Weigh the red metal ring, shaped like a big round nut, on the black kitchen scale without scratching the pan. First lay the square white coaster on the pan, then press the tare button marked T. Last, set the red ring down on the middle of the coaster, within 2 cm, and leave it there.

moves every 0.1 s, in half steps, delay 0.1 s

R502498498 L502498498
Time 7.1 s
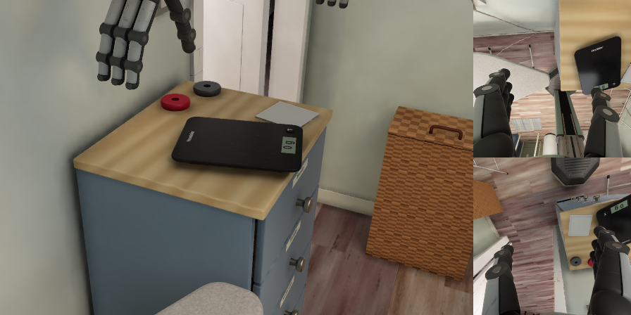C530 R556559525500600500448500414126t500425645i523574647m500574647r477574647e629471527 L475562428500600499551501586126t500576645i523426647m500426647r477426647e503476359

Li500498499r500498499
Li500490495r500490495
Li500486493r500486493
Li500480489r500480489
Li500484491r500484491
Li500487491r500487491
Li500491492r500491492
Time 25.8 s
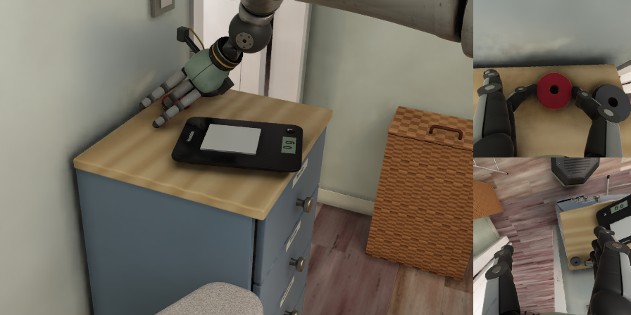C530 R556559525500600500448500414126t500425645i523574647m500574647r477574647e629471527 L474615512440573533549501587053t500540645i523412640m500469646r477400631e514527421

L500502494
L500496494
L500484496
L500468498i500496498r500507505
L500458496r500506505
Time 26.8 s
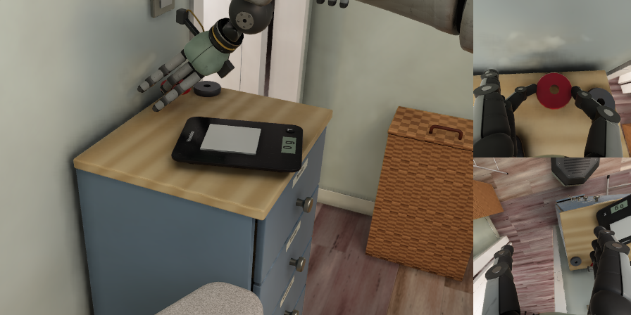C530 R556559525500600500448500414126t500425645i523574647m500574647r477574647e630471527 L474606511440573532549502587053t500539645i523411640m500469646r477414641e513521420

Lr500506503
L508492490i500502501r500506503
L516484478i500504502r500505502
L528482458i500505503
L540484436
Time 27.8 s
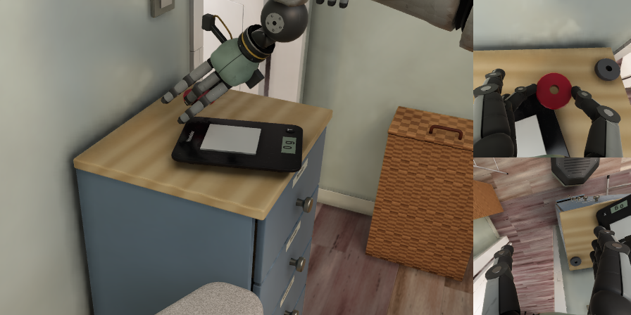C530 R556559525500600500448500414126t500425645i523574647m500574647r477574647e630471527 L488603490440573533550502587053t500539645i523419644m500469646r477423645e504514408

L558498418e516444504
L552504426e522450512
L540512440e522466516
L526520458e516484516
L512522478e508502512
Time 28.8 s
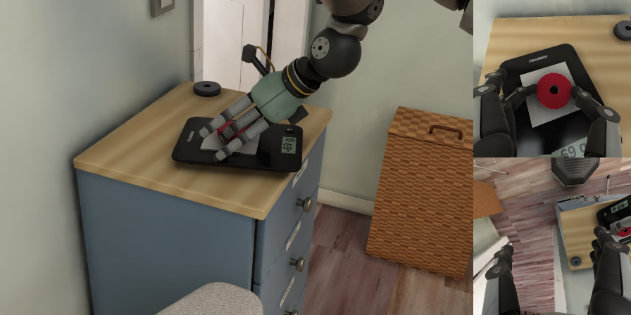C530 R556559525500600500448500414126t500425645i523574647m500574647r477574647e629471527 L504608468439572532550505586052t500539645i523422644m500469646r477421644e508504411

hold
Lt500479496i500501501m500526492
L500504496t500493499i500501500m500509498r500501500
Lt500501500i500500499m500500501r500501500
Li500499500m500500499r500501500
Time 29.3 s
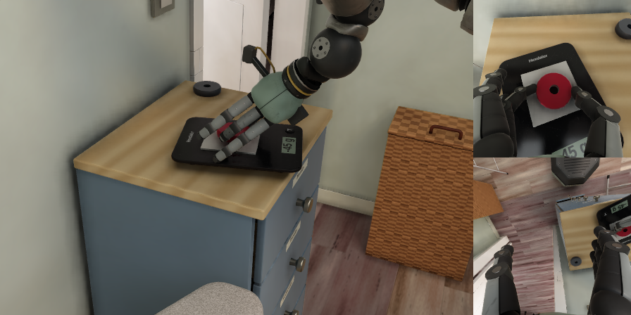C530 R556559525500600500448500414126t500425645i523574647m500574647r477574647e629471527 L504609468439573531550505587053t500540645i523422645m500469646r477420644e509504411

L500502496t500501500i500499500m500501500r500501501
Lt500501500m500501499r500501501
Lt500503500i500499499m500498500r500500501
L500498496t500507500i500491496m500491500r500495498
R500498496 L500484496t500511500i500484491m500486500r500488494
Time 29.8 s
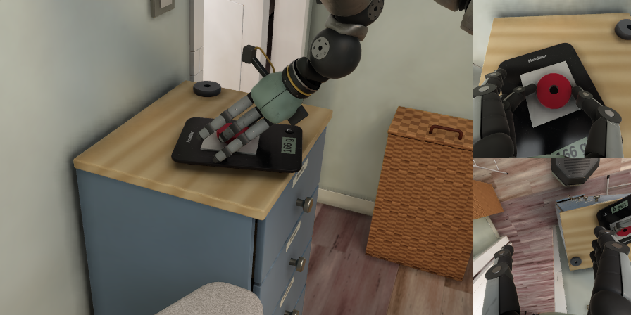C530 R556559525500600500448500414126t500425645i523574647m500574647r477574647e629471527 L504609468439573531550505587058t500542645i523421644m500466646r477419643e508504411

L502466494t500511500i500484490m500486500r500484490e500474488
L518444486t500507500i500487491m500491500r500484489e520436494
L536428478t500502500i500490492m500496500r500489491e544408502
L550428470t500499500r500493494e558406504
L556442466t500498500i500496496r500496497e566414506
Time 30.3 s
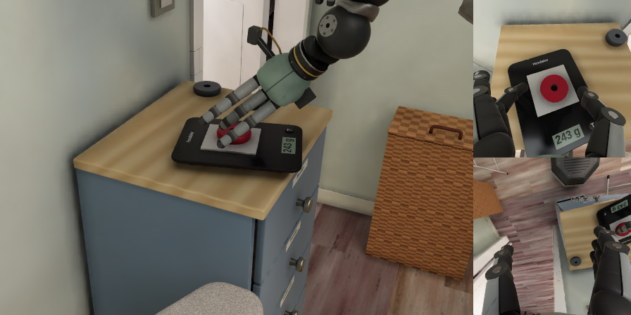C530 R556559525500600500448500414126t500425645i523574647m500574647r477574647e629471527 L507598465440573532550503587083t500552645i523402633m500452647r477402633e513491410

L544458470e552438502
L526472480i500498499e524468498
L510488490i500499500
hold
L502500498
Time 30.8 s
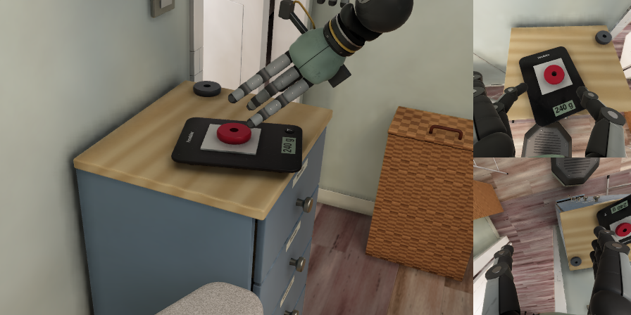C530 R556559525500600500448500414126t500425645i523574647m500574647r477574647e629471527 L516588460439573532550503587082t500551645i523397628m500452647r477397629e524477411

hold
hold
L502498496
L500498496
hold
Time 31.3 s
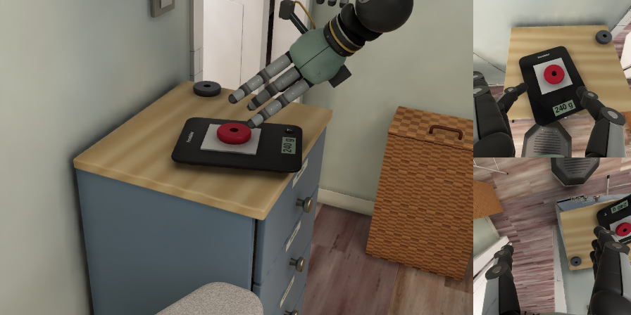C530 R556559525500600500448500414126t500425645i523574647m500574647r477574647e629471527 L517588460439573532550503587082t500551645i523398629m500452647r477398629e524477411

hold
hold
hold
hold
hold
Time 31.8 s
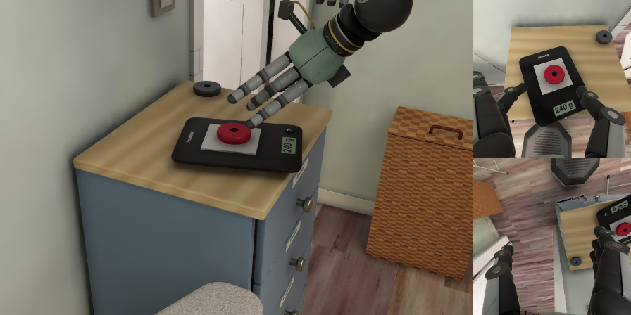C530 R556559525500600500448500414126t500425645i523574647m500574647r477574647e629471527 L516588460439573532550503587082t500551645i523398629m500452647r477398629e524477411

hold
hold
hold
hold
hold
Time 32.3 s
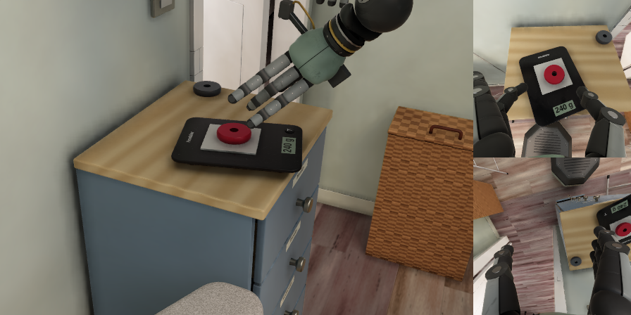C530 R556559525500600500448500414126t500425645i523574647m500574647r477574647e629471527 L517588460439573532550503587082t500551645i523398629m500452647r477398629e524477411

done
